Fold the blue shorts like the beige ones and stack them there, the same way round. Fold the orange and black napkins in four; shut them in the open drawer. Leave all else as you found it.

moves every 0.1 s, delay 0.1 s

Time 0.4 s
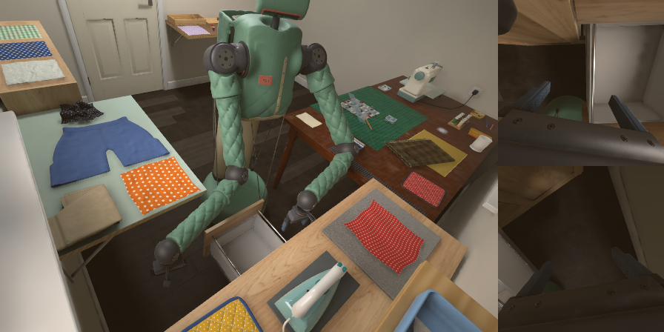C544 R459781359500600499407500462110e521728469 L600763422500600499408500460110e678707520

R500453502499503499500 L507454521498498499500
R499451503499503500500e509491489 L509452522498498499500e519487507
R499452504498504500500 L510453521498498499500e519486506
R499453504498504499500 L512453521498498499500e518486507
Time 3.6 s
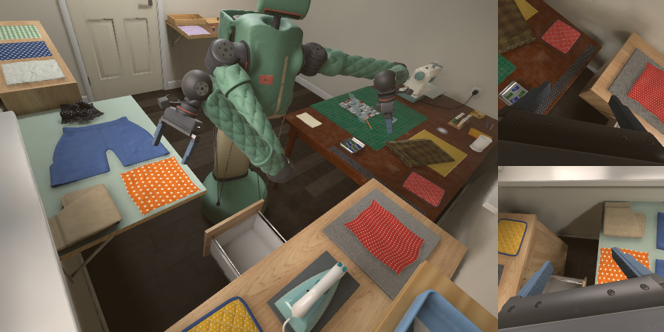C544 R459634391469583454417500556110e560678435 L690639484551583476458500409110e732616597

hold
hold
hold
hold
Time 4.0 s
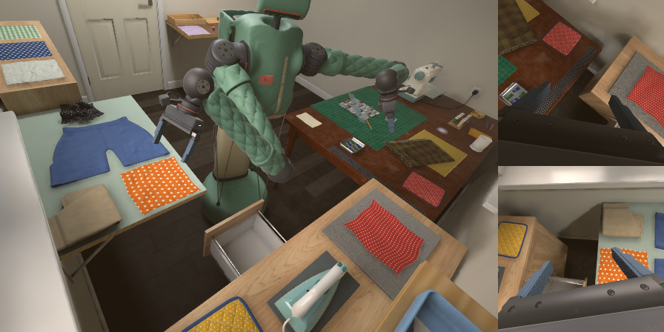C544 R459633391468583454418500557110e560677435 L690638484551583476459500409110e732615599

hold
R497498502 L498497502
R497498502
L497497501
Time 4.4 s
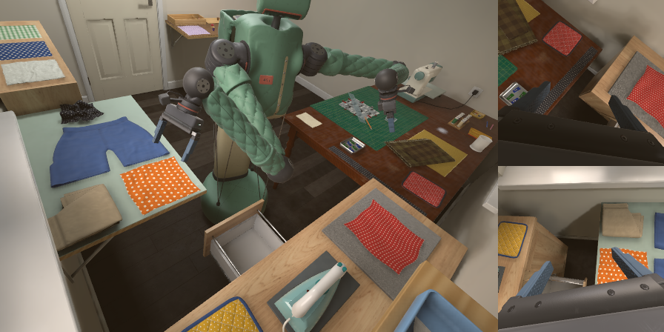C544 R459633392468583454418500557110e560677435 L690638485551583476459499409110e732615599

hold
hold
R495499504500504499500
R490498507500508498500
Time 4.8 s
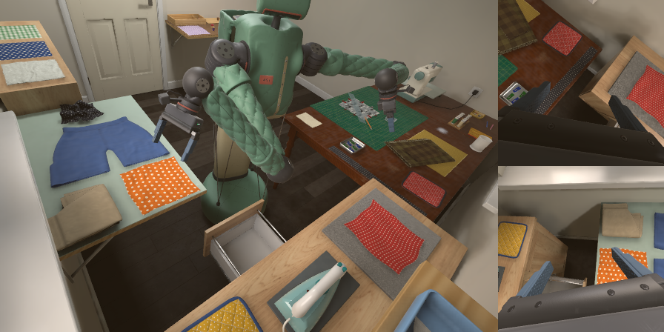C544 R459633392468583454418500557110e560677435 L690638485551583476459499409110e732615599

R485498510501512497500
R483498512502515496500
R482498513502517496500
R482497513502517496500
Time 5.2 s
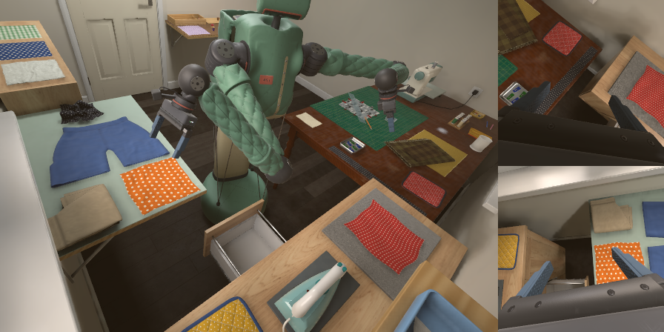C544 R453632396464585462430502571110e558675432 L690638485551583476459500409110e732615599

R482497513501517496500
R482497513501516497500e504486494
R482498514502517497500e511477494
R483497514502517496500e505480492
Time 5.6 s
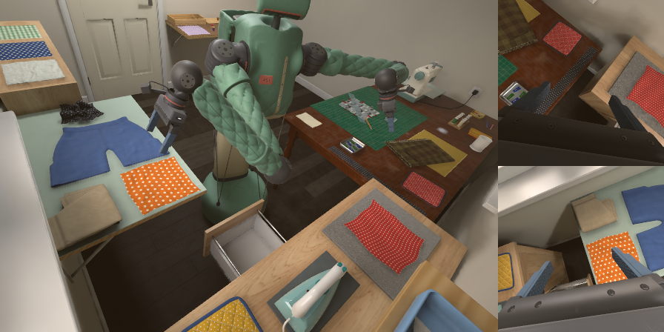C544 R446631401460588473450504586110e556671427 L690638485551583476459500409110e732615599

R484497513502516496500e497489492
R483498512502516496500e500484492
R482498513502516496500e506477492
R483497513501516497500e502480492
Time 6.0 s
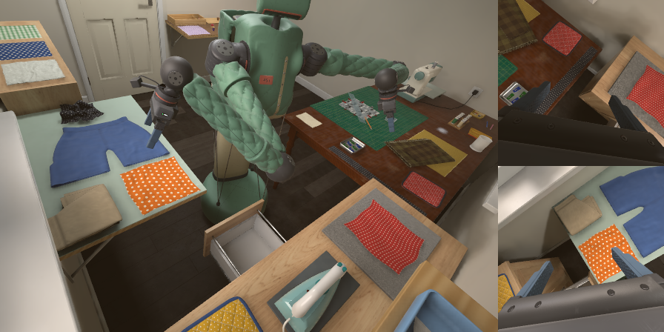C544 R440631406460591485472504596110e555663422 L690638485551583476459500409110e732615599

R484497514501517497500e495488492
R484498513502517496500e498485492
R483497513502516496500e501476491
R484497512502516497500e498479492
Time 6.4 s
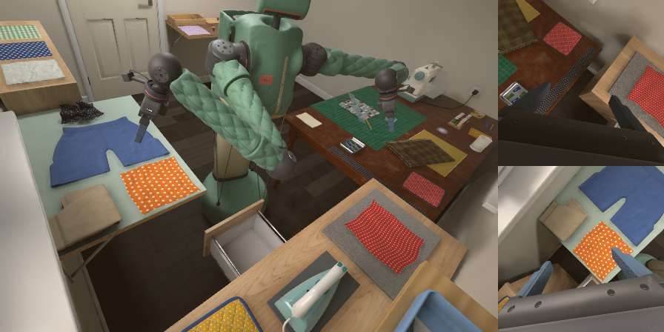C544 R434630411463593496496502600110e553654417 L690638485551583476459500409110e732615599

R487498510501513497500e499486494
R490498508501509498500e500487496
R494498505500505499500e502493499
Re504500502
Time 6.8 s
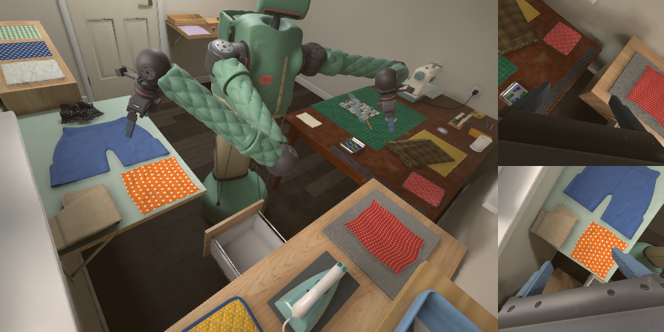C544 R429629415466594504512500599110e551645413 L690638485551583476459500409110e732615599

hold
hold
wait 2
R498500500
R498501500
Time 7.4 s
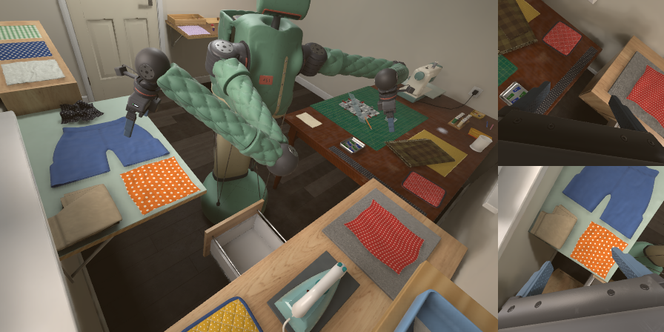C544 R429629415466594504513501599110e551644413 L690638485551583476459500409110e732615599

hold
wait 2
R499498501 L499497501
R499493501e504497503 L499493501e501494497
R498487500e504490503 L499486500e501487496
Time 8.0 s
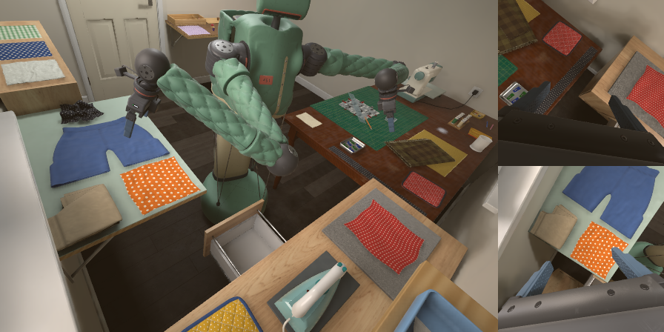C544 R429629415466594504513500599110e551644413 L690638485551583476459500409110e732615599

R498480500e504484503 L498479500e501483496
R498477501e504481503 L498475501e501483495
R498475501e504479502 L498473501e501481495
R498478501e504482503 L498477501e501482496
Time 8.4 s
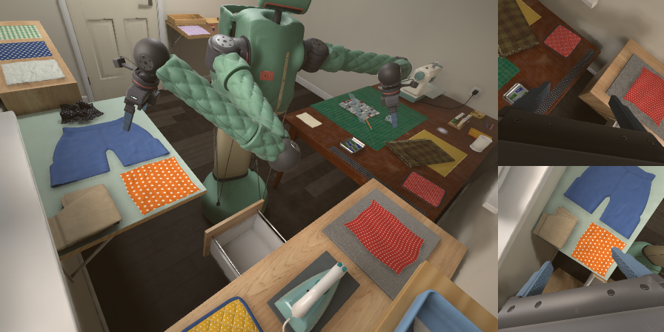C544 R429622415466594504513500599110e551637412 L690630485551582476459500409110e732608599

R499479501e504483503 L499478501e500482496
R499481500e504485504 L499481501e501484496
R498480500e504484504 L499479500e501482496
R498479501e504483504 L498478501e501480496
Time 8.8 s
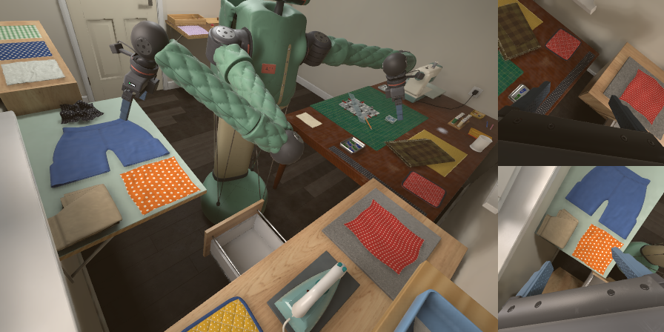C544 R429613415466594504513501599110e551628412 L690621485551582476459500409110e732600599

R498478501e505481504 L498476501e501479496
R498477501e505480503 L498475501e501480496
R498479501e505483503 L498478501e501482496
R498480501e504484503 L498479501e501483496
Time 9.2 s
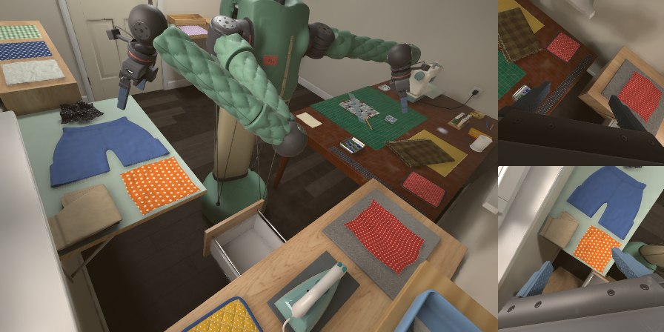C544 R429604415466594504513500599110e551619412 L690612485551583476459500409110e732591599

R498482500e505485504 L498481501e501483496
R498481500e505485504 L499480500e501483496
R499480501e505484504 L499479500e501482496
R498480501e505484504 L498478501e501482496
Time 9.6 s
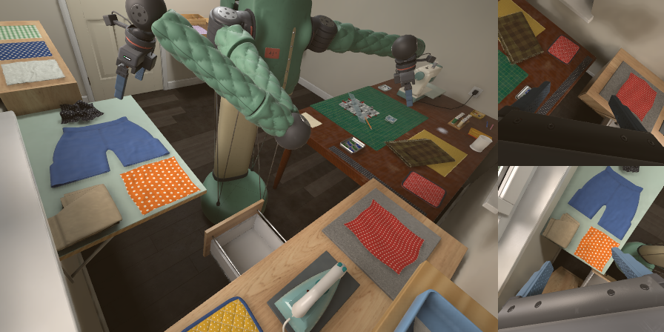C544 R429596415466594504513500599110e551611412 L690605485551583476459500409110e732583599

R498484501e506487505 L498482501e500482497
R498491501e506493506 L498490501e500488497
hold
hold
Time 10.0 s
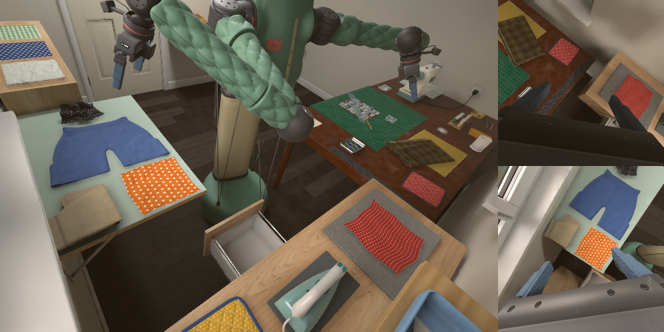C544 R429589415466594504513501599110e551604413 L690598485551583476459500409110e732575600

hold
hold
hold
L490505495502504501500
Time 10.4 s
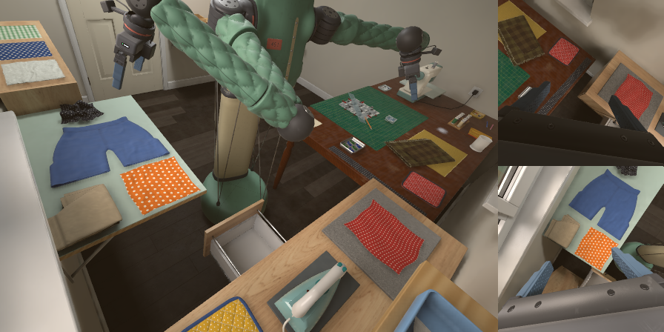C544 R429590414466594504513500599110e551604413 L690598485551583477459500409110e732575600

L482513489503508502500
L475521481504511504500
L471525477505513505500
L468528476506514506500
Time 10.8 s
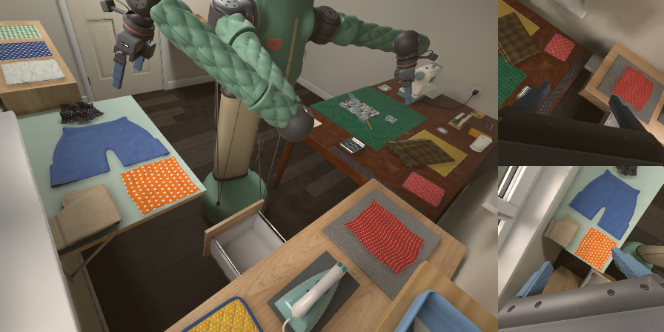C544 R429590415466594504513501599110e551604413 L684604480546585475450502413110e733578593

L468528477506514505500
L468527477506514505500e500518462
L467527477506515506500
L467527477505515506500
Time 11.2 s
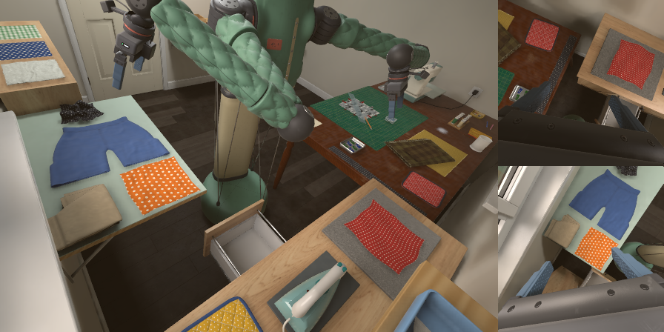C544 R429590414466594504513500599110e551604413 L672616470534590475434504425110e733586578

L468527478505514505500
L468527478505514505500
L469527477506514506500
L468528477506514506500
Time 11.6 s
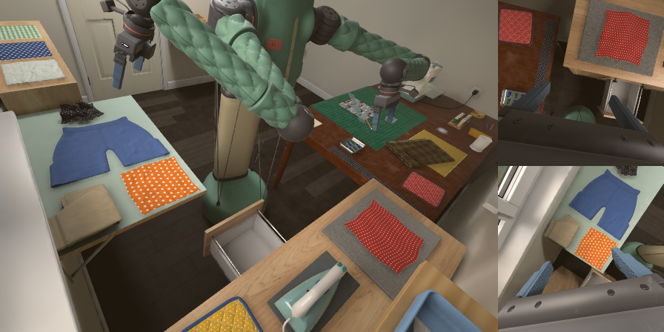C544 R429590415466594504513501599110e551604413 L659628460522595476419504441110e732594563

L469527478505514505500
L474520483504511504500e492515472
L481514488503508503500
L490506494501505502500
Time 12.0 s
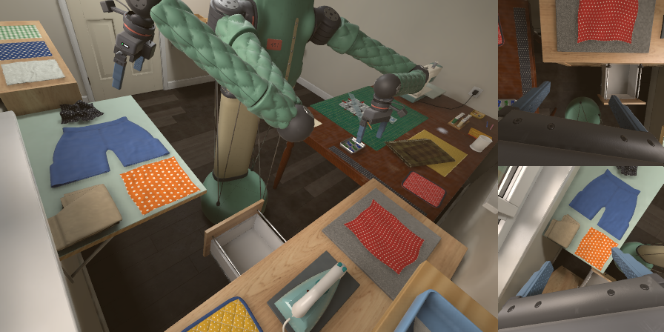C544 R429590414466594504513500599110e551604413 L647640450510598481409501458110e728602550

L495502499500502501500
hold
L499498501
hold
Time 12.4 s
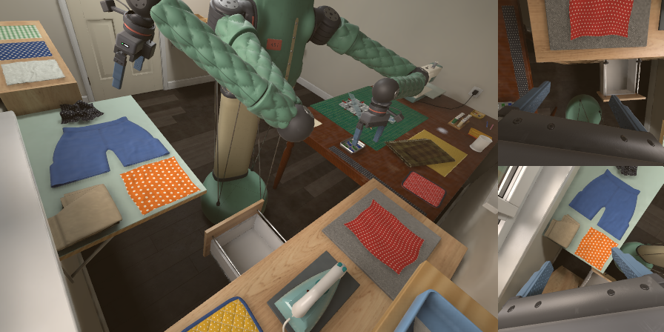C544 R429589415466594504513501599110e551604413 L645642448508598482408500462110e727604548

hold
hold
L499498500
L499498500
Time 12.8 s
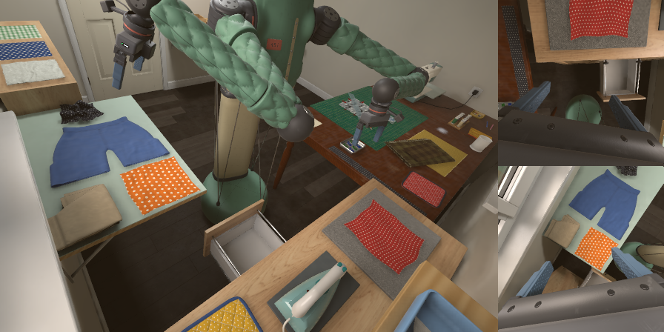C544 R429590415466594504513500599110e551604413 L645642448508598482408500462110e727604548

hold
hold
B500500498
B500499493
B499497485
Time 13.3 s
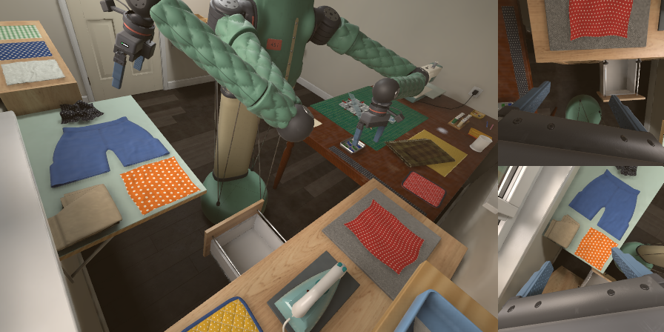C544 R428589415466594504514501599110e551604413 L645642448508598482407500462110e727604547

B499495477
B499494469
B498493462
B498492454
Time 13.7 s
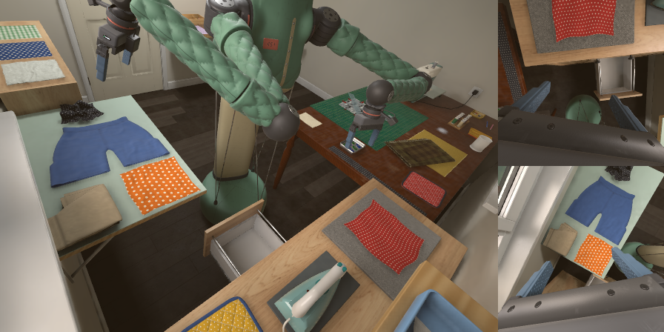C544 R415590423467594507521500598110e539604412 L633642439506598481405500469110e724604534

B498490446
B497489441
B497488435
B497487429
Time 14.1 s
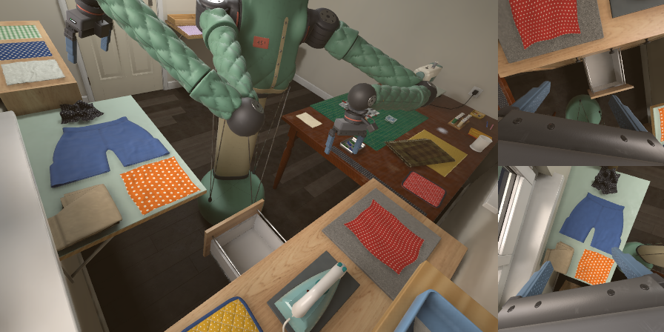C544 R390590443468594512536500593110e512604412 L608642425503598480401500485110e713604507

B496486425
B496485422
B496484418
B496484415
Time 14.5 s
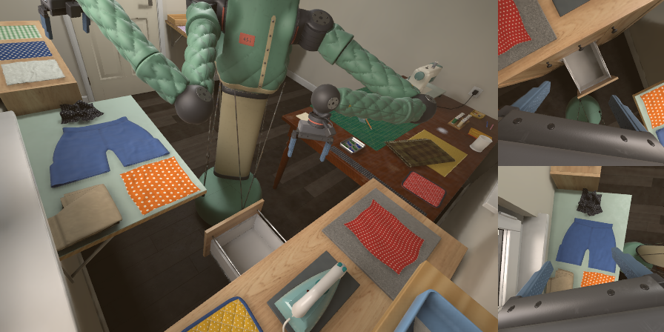C544 R360589479472594519556500583110e474604420 L568642412499598480400500507110e690604470

B495485415
B495484412
B496484413
B496484415
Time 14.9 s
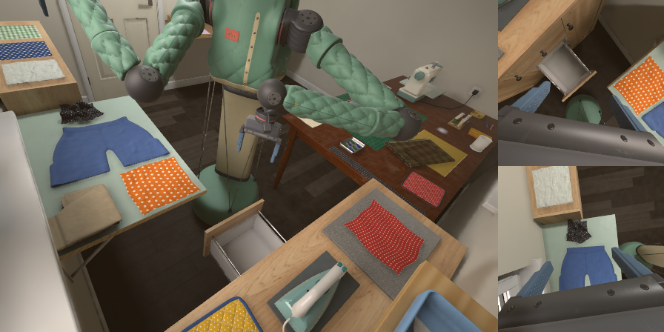C544 R337589525477594525575501566110e433604440 L522642409494598481405500531110e655604434

B496484416
B496485418
B496485420
B496486427
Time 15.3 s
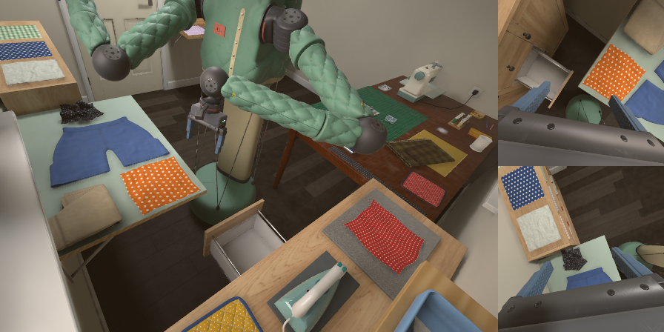C544 R326590573484594530589500546110e398604468 L478642416490598483415500553110e612604408

B496487429
B496488435
B497489441
B498490447
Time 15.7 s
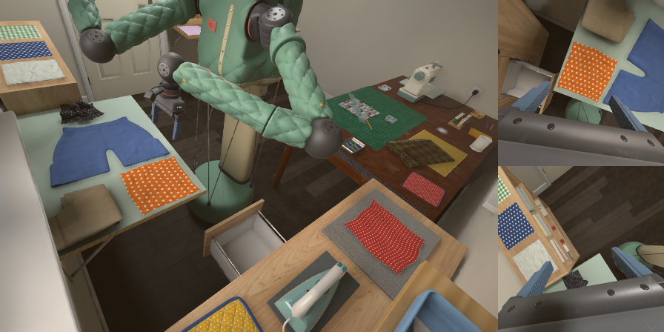C544 R326590614490594532596501528110e376604498 L444642430486598486427500569110e573604396

B498492454
B498493463
B499494470
B499496477
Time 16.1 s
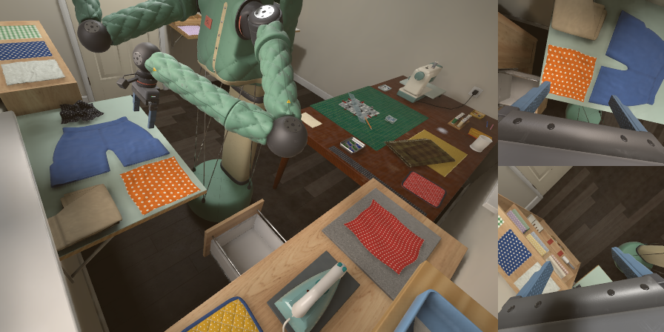C544 R330590640494594533599500516110e364604520 L424642442485598487437500578110e546604392

B499498486
hold
hold
hold
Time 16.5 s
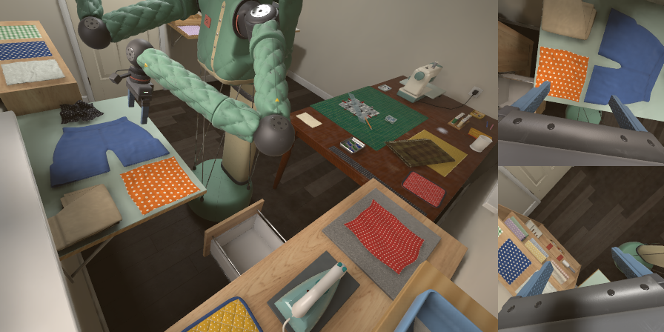C544 R332590647495594534599501512110e361604528 L419642446484598488440500580110e536604391

Re503509500
Re501519506
Re499526512
Re499528514
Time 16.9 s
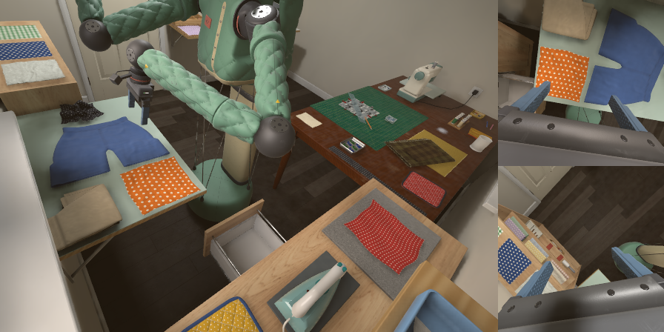C544 R332589646495594534599500512110e360607529 L419642446484598488440500580110e536604391

R500501504e500526513
R497507510501496501500e504511502
R493515517501491503500e506493490
R488523524502486504500e507481482
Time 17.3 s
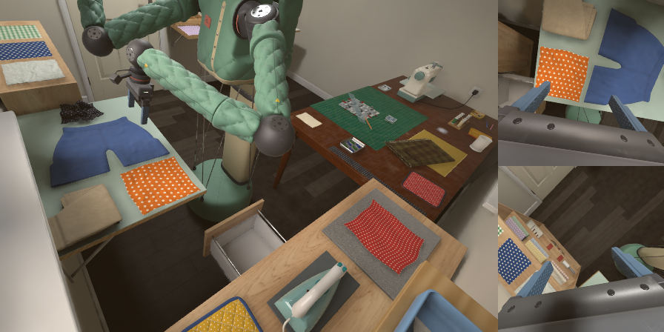C544 R330592649493594534599501516110e359614534 L419642446484598488440500580110e536604391

R485527528503484505500e504491490
R484530529503483506500
R484531529503483506500
R485529526504483505500
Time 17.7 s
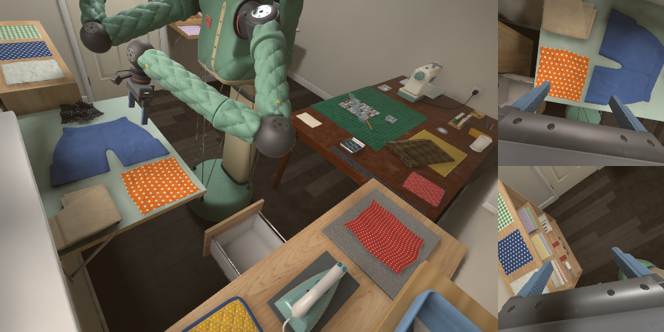C544 R325603659479591534592507538110e358610533 L419642446484598488440500580110e536604391

R487529522504482505500
R489527519504482506500
R489526517503483506500
R489525515503483506500
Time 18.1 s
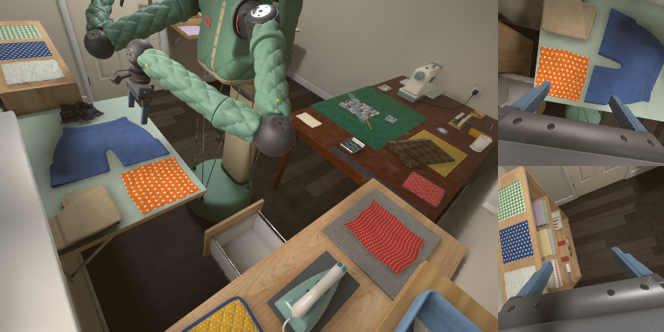C544 R319616667463587532579511561110e357619539 L419642446484598488439500580110e536604391

R489525514503483506500
R490524512503483505500
R490524511503482505500
R491522509503483506500
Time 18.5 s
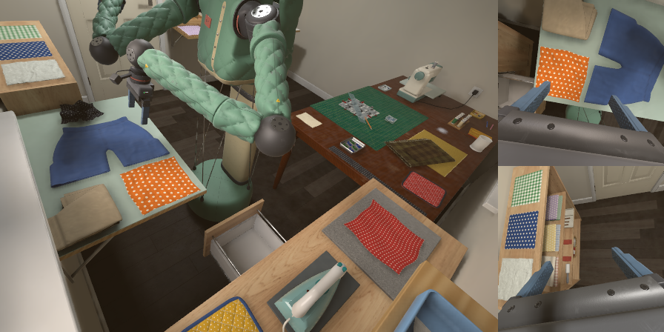C544 R314626672450583525560513579110e357629546 L419642446484598488440500580110e536604391

R492521507503483506500
R493519505503483505500
R493518504504483505500
R493517503503483506500
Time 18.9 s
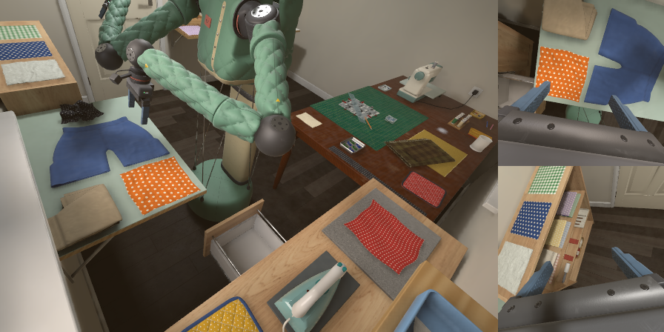C544 R310635674438577514538513592110e358638552 L419642446484598488440500580110e536604391

R494516502503483506500
R494514502503483505500
R495513501503482505500
R495511499503482505500e504514511
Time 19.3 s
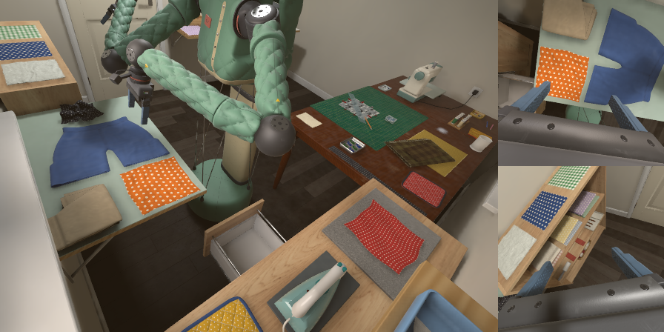C544 R307642675430572501513511599110e360646559 L419642446484598488440500580110e536604391

R495509499503483506500
R495507498503483506500
R496506497503483505500
R496504497503483505500
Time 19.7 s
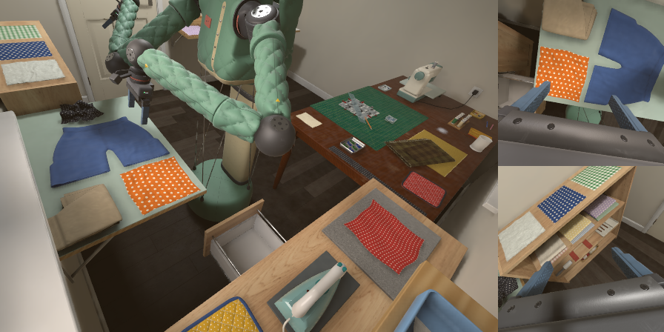C544 R305646673426566486486506599110e361652566 L419642446484598488440500580110e536604391

R497502498503484505500e511522518
R497499499503488503500e527541528
R499499499503494499500e543556536
R501500495502496498500e551558541
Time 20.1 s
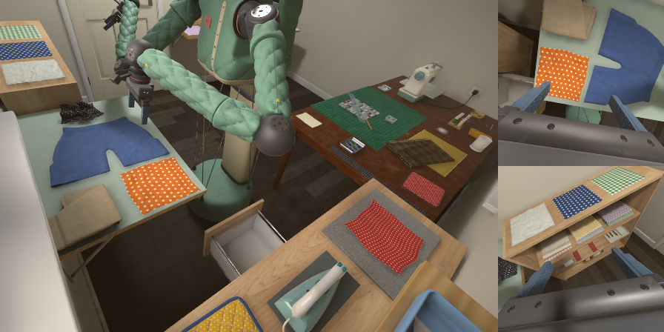C544 R303646672427564475467500595110e366663575 L419642446484598488440500580110e536604391

R501501493501496497500e546548539
R500501494501496497500e537536536
R500501492502496497500e534529534
R503500481503496495500e541531537
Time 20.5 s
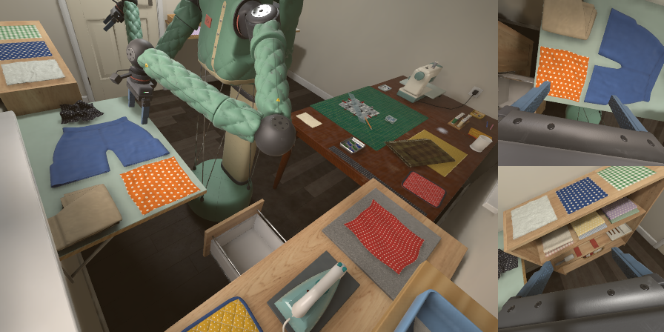C544 R304647670432568473462499593110e383683593 L419642446484598488440500580110e536604391

R507500470504496493500e551533549
R510500462504496492500e553530557
R512500455504496492500e550523561
R513499451504496492500e541514560
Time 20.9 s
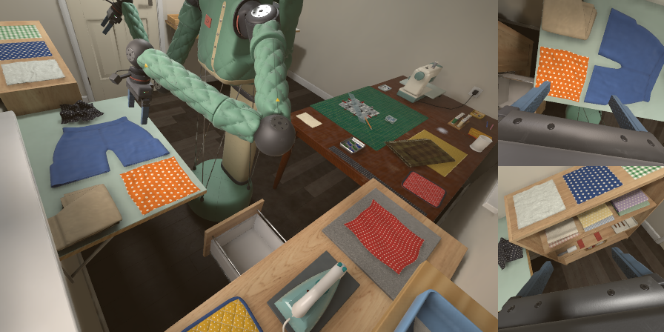C544 R306648656441577474457497590110e403695614 L419642446484598488440500580110e536604391

R515499449503496493500e532507558
R515498448503496493500e523500557
R515498448503496494500e513495554
R515497449503497495500e503490552
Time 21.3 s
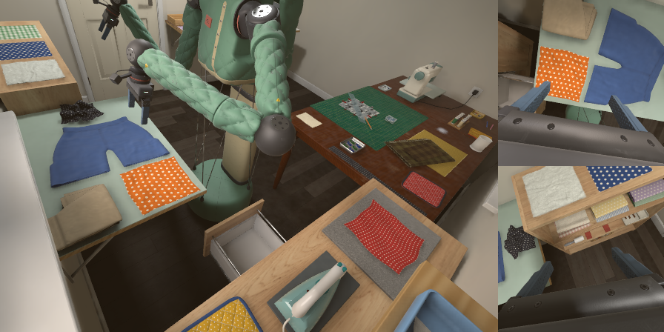C544 R312648635452584476452497588110e417699639 L419642446484598488440500580110e536604391

R515497449502497495500e494486550
R515496449502497495500e485481547
R515496449502497495500e477477542
R515495449502497495500e469475537
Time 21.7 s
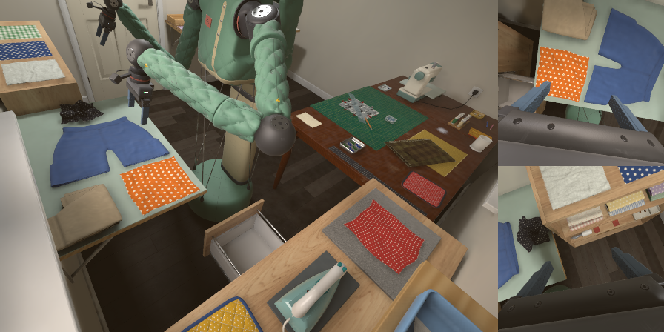C544 R319647613459589479448497586110e416694660 L419642446484598488440500580110e536604391

R516495448502497495500e462472531
R516495448501497495500e457470524
R515494449501497495500e452469516
R515493448501498495500e448467508
